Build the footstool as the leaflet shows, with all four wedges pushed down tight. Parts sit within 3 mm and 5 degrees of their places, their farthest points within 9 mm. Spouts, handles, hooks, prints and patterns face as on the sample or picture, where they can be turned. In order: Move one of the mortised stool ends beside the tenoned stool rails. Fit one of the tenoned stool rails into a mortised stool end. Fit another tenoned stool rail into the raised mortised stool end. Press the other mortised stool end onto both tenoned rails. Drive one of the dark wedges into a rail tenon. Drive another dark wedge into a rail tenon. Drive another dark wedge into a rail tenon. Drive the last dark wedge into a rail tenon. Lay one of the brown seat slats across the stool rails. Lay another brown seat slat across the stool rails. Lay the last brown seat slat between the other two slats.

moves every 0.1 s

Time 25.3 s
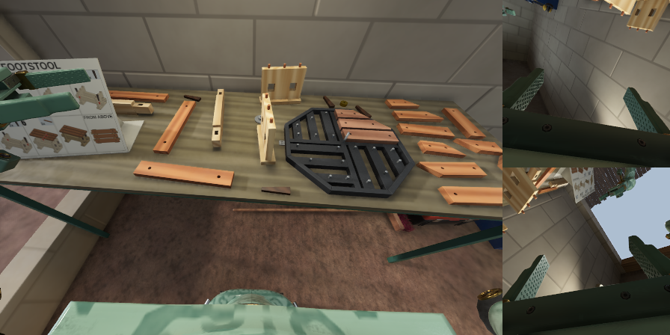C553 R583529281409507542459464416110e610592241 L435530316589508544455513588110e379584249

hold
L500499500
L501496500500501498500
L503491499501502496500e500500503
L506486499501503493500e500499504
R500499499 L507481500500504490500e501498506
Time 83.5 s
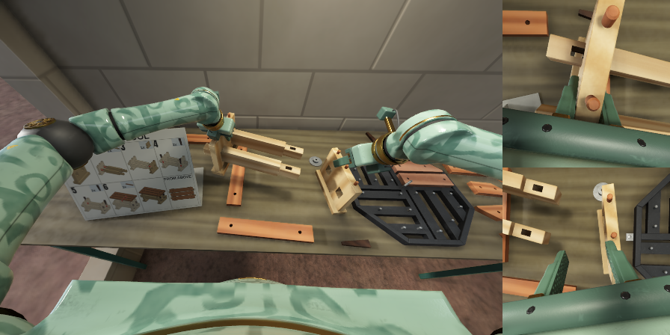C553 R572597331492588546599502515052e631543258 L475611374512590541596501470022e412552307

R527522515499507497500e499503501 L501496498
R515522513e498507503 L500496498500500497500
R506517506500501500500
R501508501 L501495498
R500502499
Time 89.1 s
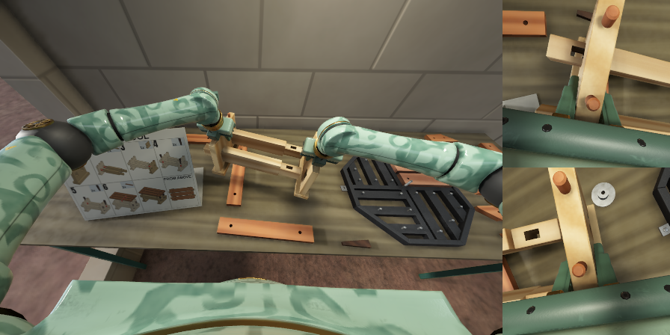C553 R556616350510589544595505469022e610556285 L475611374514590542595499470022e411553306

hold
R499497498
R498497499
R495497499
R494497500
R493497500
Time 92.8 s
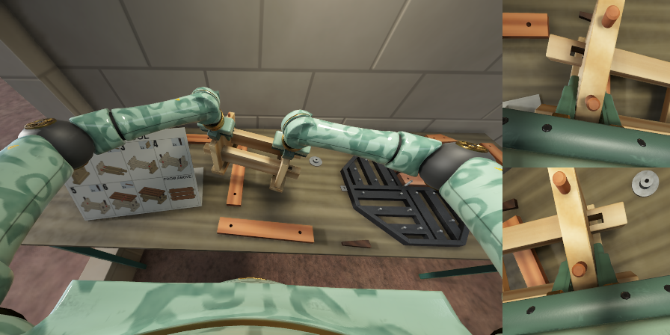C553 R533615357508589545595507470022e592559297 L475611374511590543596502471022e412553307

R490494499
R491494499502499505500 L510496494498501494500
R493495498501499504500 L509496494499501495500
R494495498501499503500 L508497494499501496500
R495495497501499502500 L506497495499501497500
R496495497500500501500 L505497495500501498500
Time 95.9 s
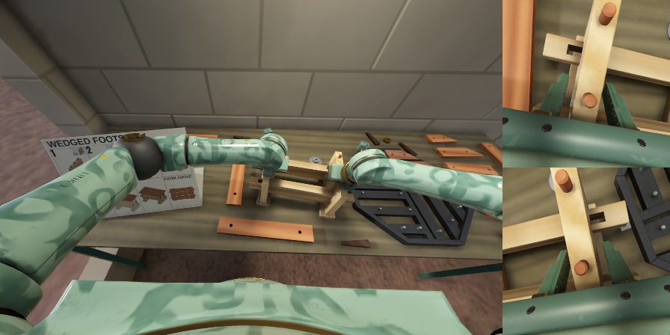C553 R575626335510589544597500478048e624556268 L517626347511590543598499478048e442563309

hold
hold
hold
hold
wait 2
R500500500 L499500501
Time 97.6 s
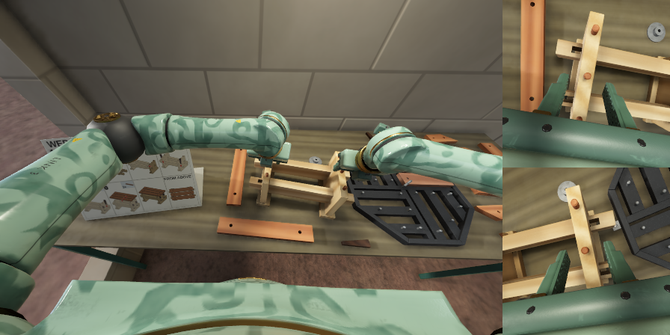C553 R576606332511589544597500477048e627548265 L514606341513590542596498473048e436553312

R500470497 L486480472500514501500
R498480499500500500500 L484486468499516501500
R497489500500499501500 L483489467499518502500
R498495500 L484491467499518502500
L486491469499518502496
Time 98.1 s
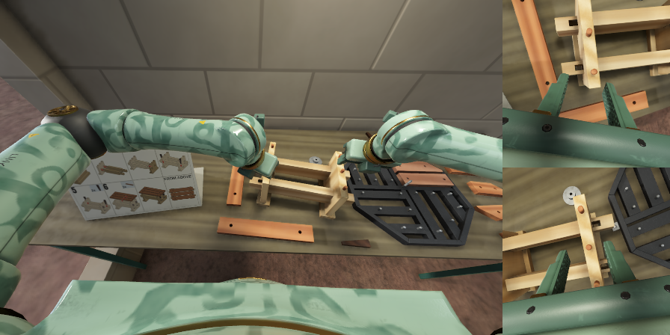C553 R575598331510589544597501477048e628545265 L505599324524590536583500445048e422549311

L489493473499519502500
L492494476499519502500
L494495480499518501500
L496495482499518501500
L497496484499517501500
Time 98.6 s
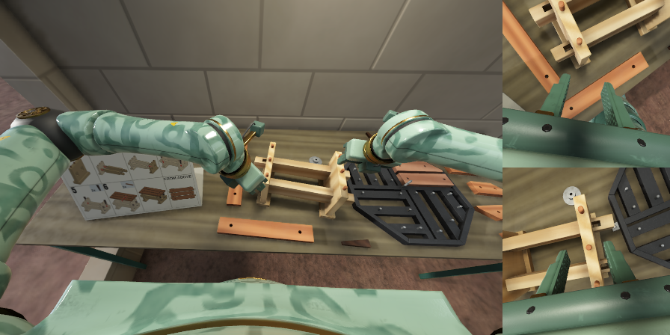C553 R575598331510589544597501477048e628545265 L502595313532591525559501419044e413548309

L497496486499515501500
L497497489499511501500
L498498493500506501500
L500499497500503500500
hold
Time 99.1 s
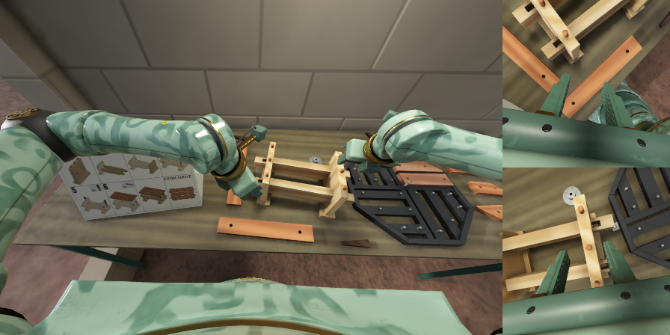C553 R575598331510589544597501477048e628545265 L501594309535592520547501412044e410548308

hold
hold
B500499501
B500495502
B501488505
B501482508
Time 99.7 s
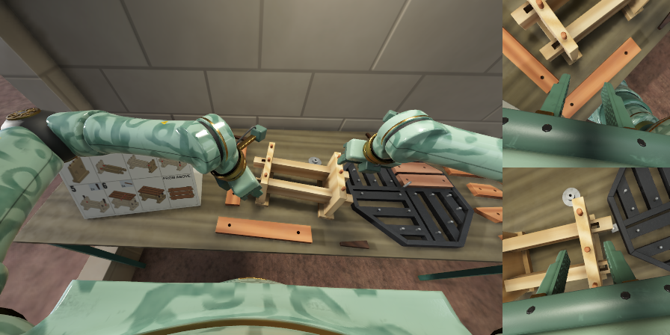C553 R575598331510589544597501477048e628545265 L501594309535592520547501412044e410548308

B501476510
B501471512
B502466515
B502462518
B503458519
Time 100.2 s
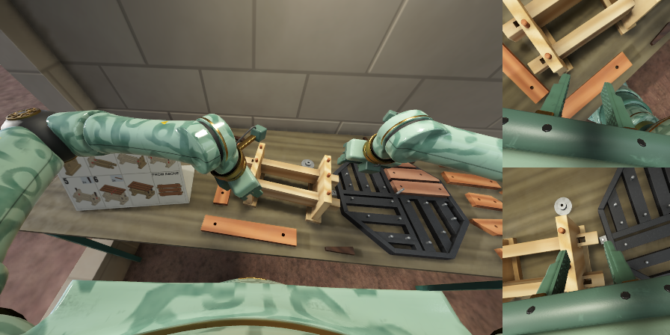C553 R575598331510589544597501477048e626545264 L501594309535592520547501412044e409548308

R500500500 B503453521
B503450522
B503448523
B503446524
B503444525
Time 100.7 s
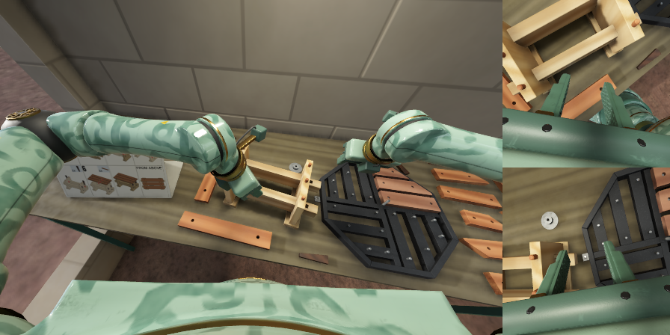C553 R575598331510589544597501477048e625545264 L501594309535592520547501412044e408548309

B504443525
B504444524
B503444524
B503446524
B503447524
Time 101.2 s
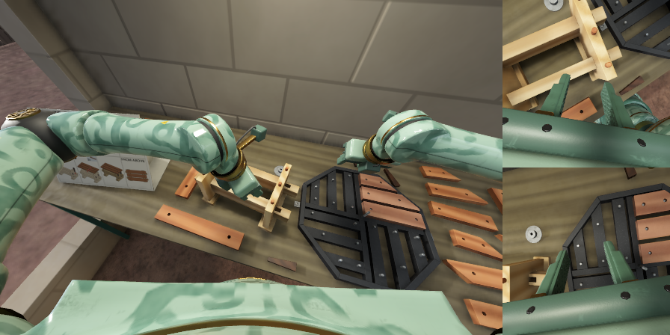C553 R575598331510589544597501477048e625545264 L501594309535592520547501412044e408548309

B503449523
B503452521
B503457519
B503461517
B502466515
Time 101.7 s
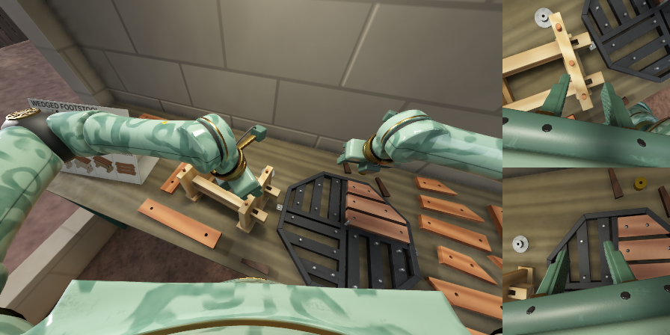C553 R575598331510589544597501477048e626545264 L501594309535592520547501412044e409548308

B501471513
B501476511
B501481508
B501488505
B500494503
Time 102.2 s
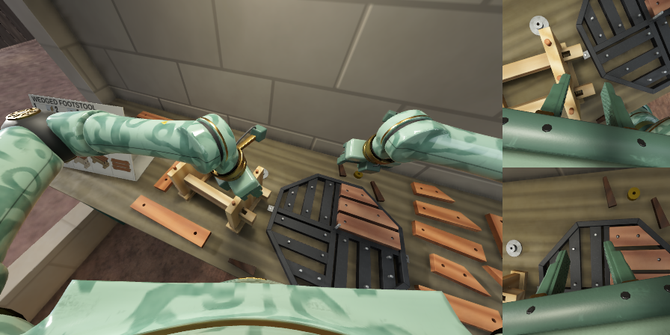C553 R574598331510589544597501477048e627545265 L501594309535592520547501412044e409548308

hold
L498499499
hold
hold
L499500499
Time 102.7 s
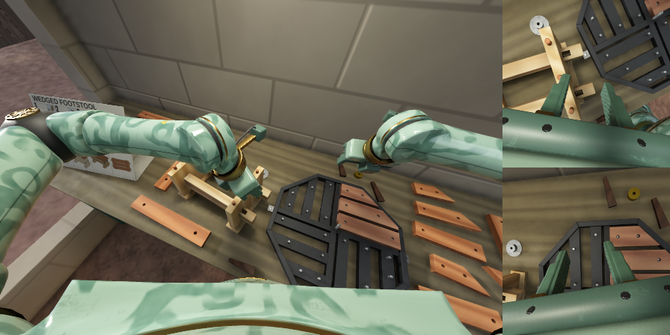C553 R575598331510589544597501477048e628545265 L501594309535592520547501412044e410548307

L493503497500502500500
L485507495500504500500
L473514491500508501500
L462520487500511502500
L457523484500513502500
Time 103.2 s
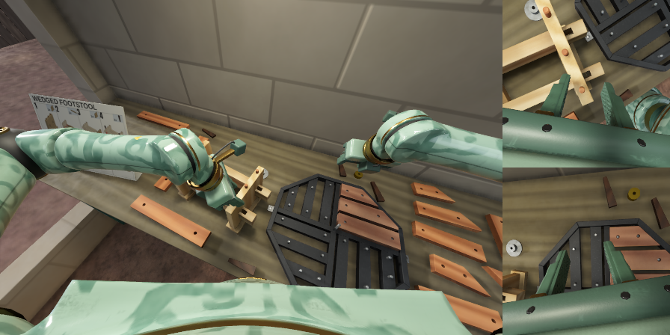C553 R575598331510589544597501477048e628545265 L487601304536592515534502406044e398552301

L457525482500515501500
L464528479499516502500
L473530477499517502500
L482532474499518502500
L489533472500519502500
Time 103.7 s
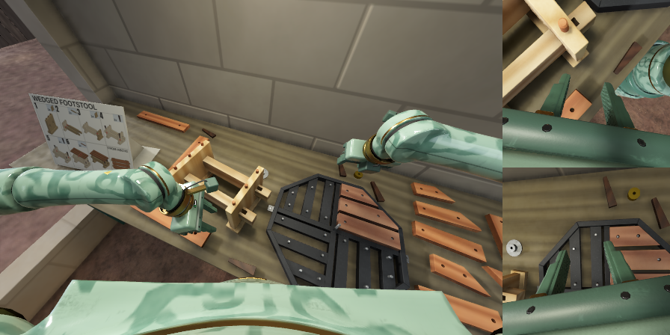C553 R575598331510589544597501477048e628545265 L472617292536593502503501400044e381558284

L499532471500519502500
L509531471499518501500
L522529471499518501500
L531528471499517501500
L531527474499514501500
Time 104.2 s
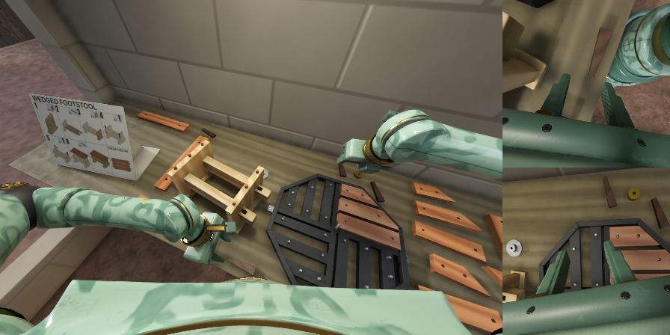C553 R575598331510589544597501477048e628545265 L481634276533594489470499405044e389571285

L525525480500511501500
L515519489500506500500
L506512495500502500500
L501505498
L500501500
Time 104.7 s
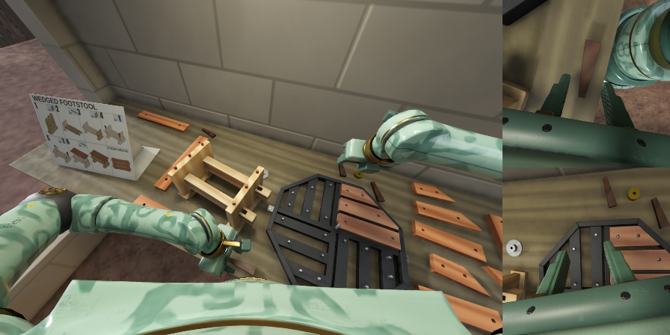C553 R575598331510589544597501477048e628545265 L487642272532594486462499407044e398579287

hold
hold
L500502500
L500506500
L501511499
L501515498
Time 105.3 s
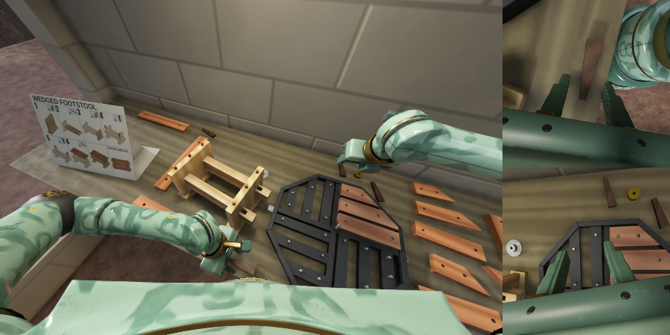C553 R575598331510589544597501477048e628545265 L487645272532594486463499407044e399580286

L501515498
L501512499
L501509499
hold
L500501500
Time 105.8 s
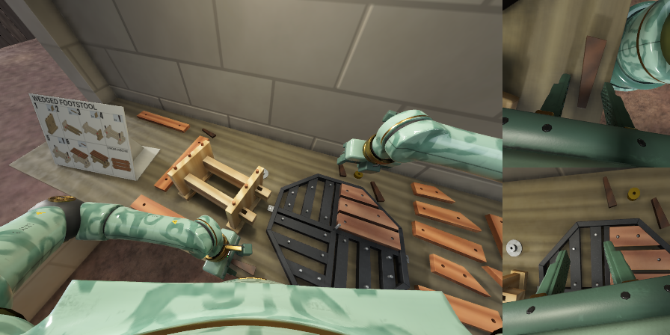C553 R575598331510589544597501477048e628545265 L487650272532594486463499407044e400583284

L500500500500500499460
L500500500500500499460
L500500500500500500477
hold
hold
hold
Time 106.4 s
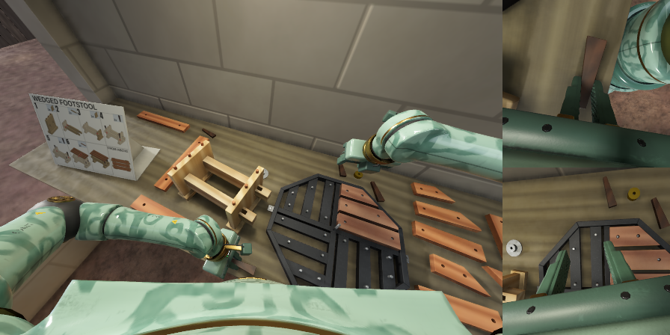C553 R575598331510589544597501477048e628545265 L488650272532594486463499407015e400583284

R496498499500499502495 L499494500
R491496498500497504490 L497486501500499499500
R482492497500495508500 L494476505501498496500
R474489496499493512495 L490468510501497493500
R468486495499491514500 L485464515502495489500
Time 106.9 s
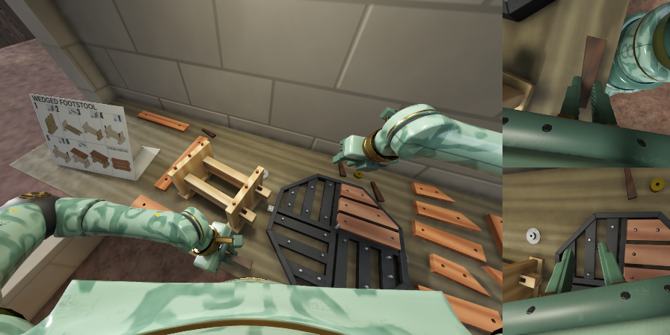C553 R566595330493590544598515485033e628544264 L484639275540591489466503406015e393577284

R466485495499490516497 L481464520502493486500
R465485494500490516500 L479464522503492484500
R466485494500490516500 L479464522503492483500
R466484494499490516500 L480463523503492483500
R466484494499490516500 L481463524503491483500
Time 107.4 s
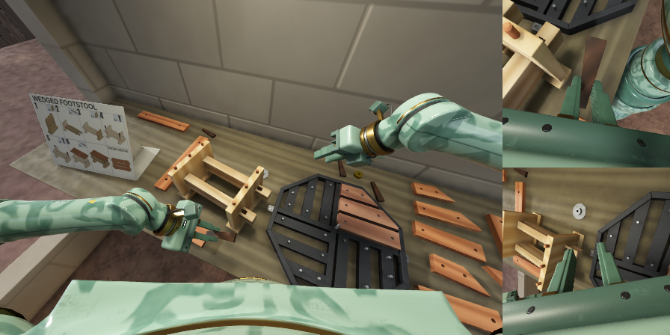C553 R547586328460583539590543503030e628545265 L473619287565576501484515403015e372560269

R466484494499490516500 L486465527501490485500
R466483494499490517500 L492467530499489488500
R467483494499490517500 L501471534496487491500
R467483494500490516500 L509474537494485493500
R467486494500490515500 L518476537494485493500
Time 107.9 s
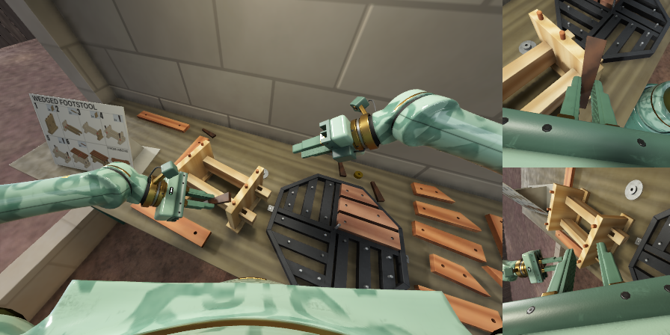C553 R528577325430566528571568518030e626548268 L473603305576563514510510401015e367552266

R468489495500491513500 L524477536495486493500
R472496498500494509500 L532478532497488493500
R477502500500497506500 L538480529499489492500
R484505501 L539482526500491492500
R491505501500500501500 L537483521500492492500
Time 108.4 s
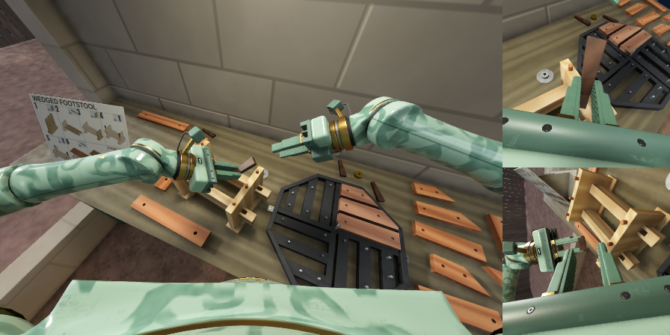C553 R515577325421557522561576523030e620554274 L492592321580553527530502405015e379560280

R496503500 L528488515501494494500
R499501500 L517493509501497496500
L507497504
hold
L500500499500499500500
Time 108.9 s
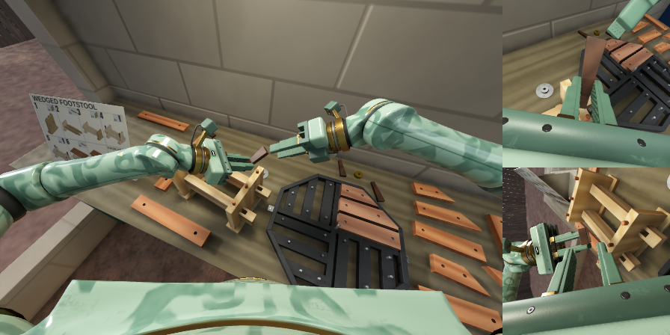C553 R515578325421557522561576523030e620555275 L499590325582549530534501406015e385564285

hold
hold
R498501500
R494502502499500500500
R489506503
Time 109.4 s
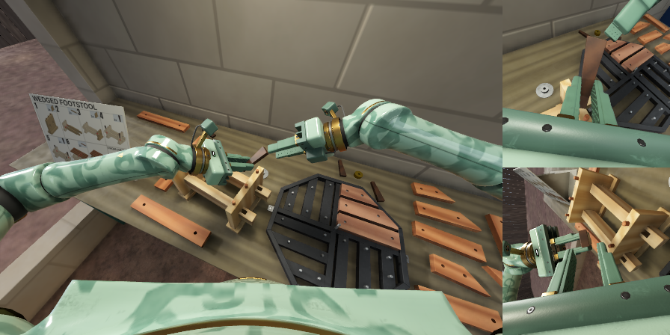C553 R513579326421557522561576522030e619555276 L499590324581549531535501406015e385565285

R486509504
R485510504e489504511
R487509503
R491506501
R495503501
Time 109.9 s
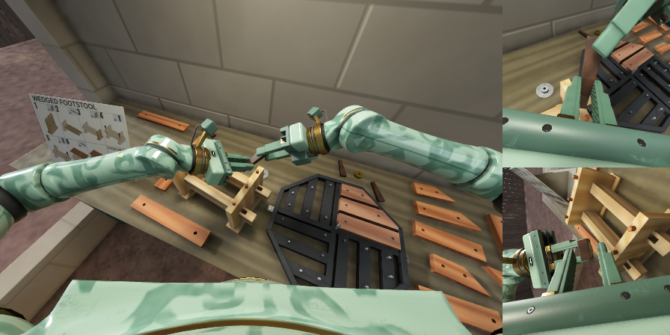C553 R507583328421557522561576522030e614558281 L499590324581549531535501406015e385565285

hold
hold
R500499499500500500470
hold
hold
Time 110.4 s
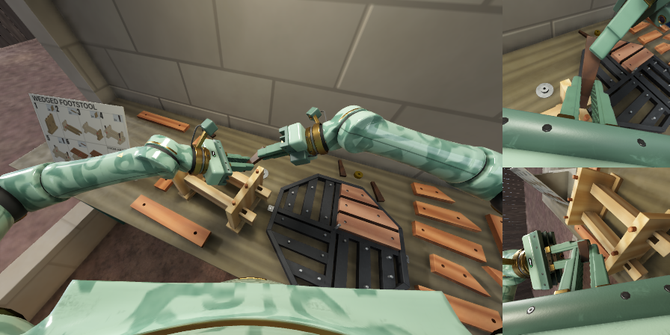C553 R506583328421557522561576522011e613558281 L499590324581549531535501406015e385565285

hold
hold
hold
L500499500500500500525
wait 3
L498499498
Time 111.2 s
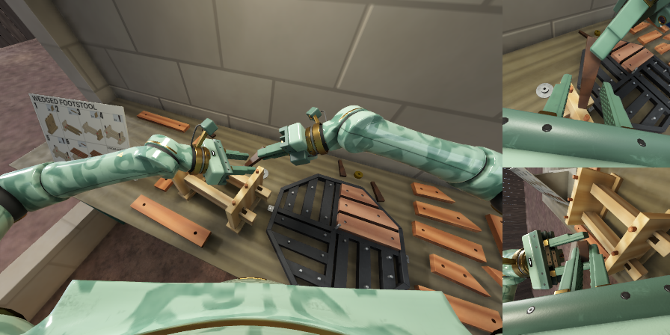C553 R506583328421557522561576522011e613558281 L499590324581549531535501406040e385565285

L495497497
L490494496
L485490494
R500500499500500499500 L484490493
R501500499501499498500 L488492495
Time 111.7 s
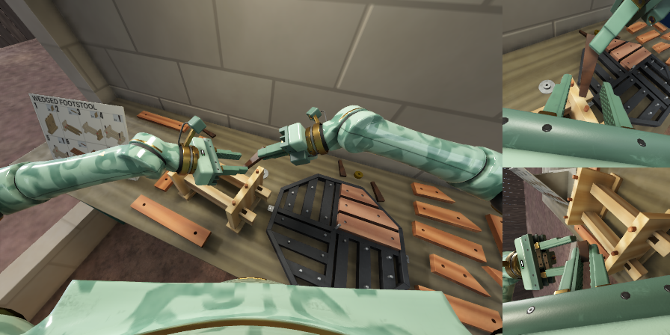C553 R506583328421557522561576522011e613558282 L493586322581549531535501406040e380561281

R502500498504496496500 L494495497
R503501497507494493500 L498498499
R504502497509492491500
R505501497510491489500
R505501496510490489500
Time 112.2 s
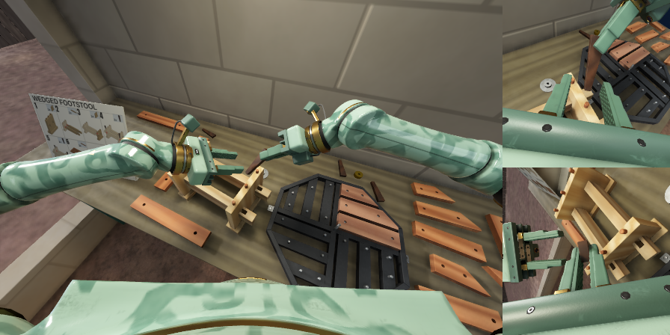C553 R508584326427565520567563539010e613555283 L491585322581549531535501406040e378559280

R505501496510490489500
R505503496510490489500
R505505497511490488500
R505509497510490488500
R505512497510490489500
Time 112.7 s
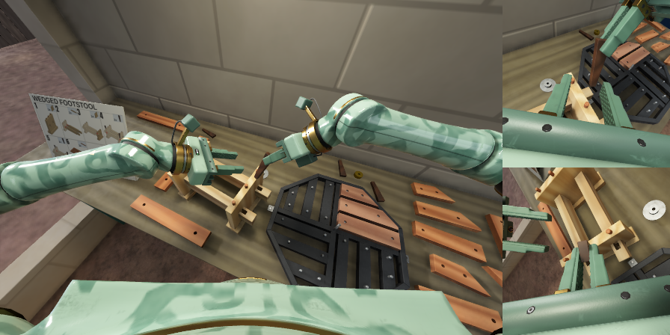C553 R511587325439576521568538562010e611551286 L491585322581549531535501406040e378559280

R505515496510490489500
R506516496511490489500
R505516497511490489500
R505517498510491489500
R503517499509492490500
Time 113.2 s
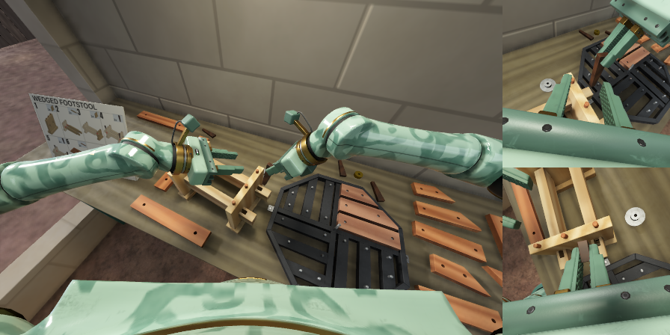C553 R514595323451583526560511579010e609553287 L491585322581549531535501406040e378559280

R499518500507493492500
R495519503505496495500
R492519505502498498500
R491515505
R494510504
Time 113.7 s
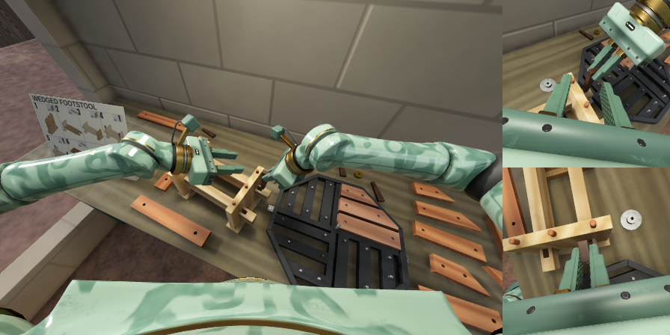C553 R511605325456585528554500584010e605558290 L491585322581549531535501406040e378559280

R496505502
hold
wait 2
R500500500
hold
R498502501501500500500
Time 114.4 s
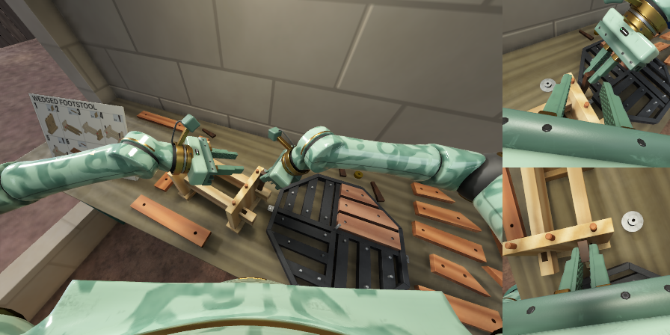C553 R510607326456585529555500584010e603559290 L491585322581549531535501406040e378559280

R497503501
R498504501
R499504501
R499505500
R499505500
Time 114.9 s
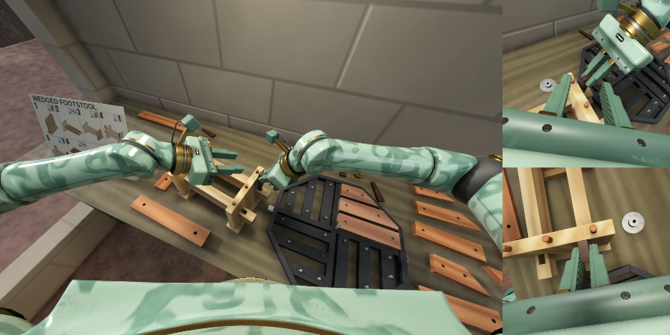C553 R509610326456585529555499584010e602560290 L491585322581549531535501406040e378559280

R500505500500501499500
R500505500
R500505500
R500505500
hold
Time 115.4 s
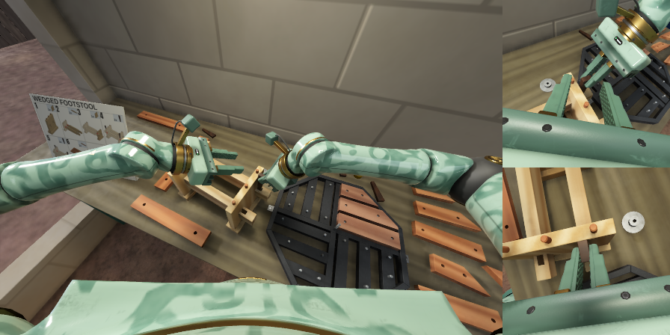C553 R509611327457585530555499583010e602561290 L491585322581549531535501406040e378559281

hold
R500506500
R500509500
R500514501
R499519501
R499524501
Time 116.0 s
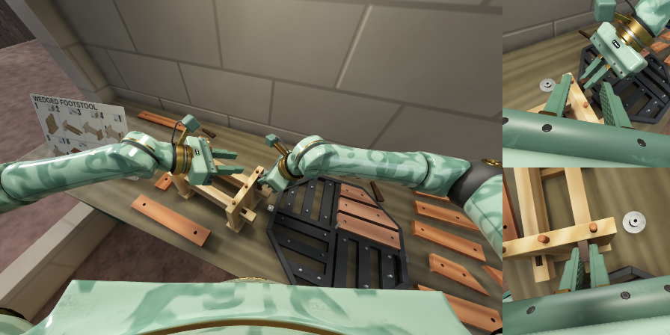C553 R508613327456585530555499583010e602563290 L491585322581549531535501406040e378559281

R499527501498500498500
R499526501
R499525500
R500522500
R500523500
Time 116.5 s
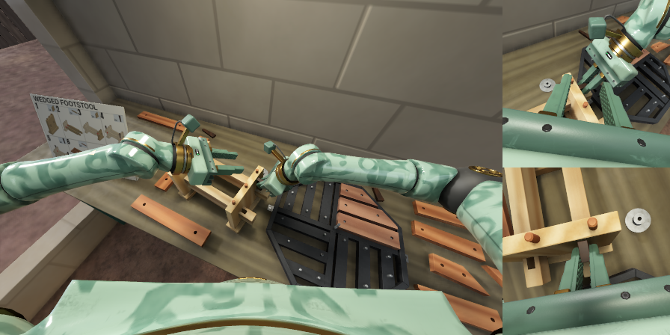C553 R508620328456584531555499584010e600567289 L491585322581549531535501406040e378559281

R500524501
R499525501
hold
hold
hold
R499525501497500496500
